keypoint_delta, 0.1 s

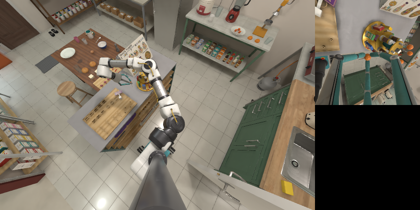R -267 872 583, 45 85 27, 74 -52 43, 18, tips 0 -15 200, 13 8 200, -14 8 200. Base. Head -50 68. Camera 1120, 0 93 37, 100 0 0

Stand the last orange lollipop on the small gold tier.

R517493511517480534497493512t500508498i491494497m511493496 B500500500 E500500
